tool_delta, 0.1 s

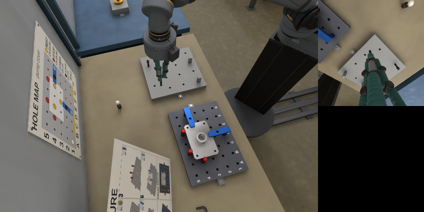R -17 587 449, -1 100 0, -98 -1 -22, 11. Base. Camera 1606, -4 88 47, 100 4 0

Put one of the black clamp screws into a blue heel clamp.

R550477485501500459489 B500500500
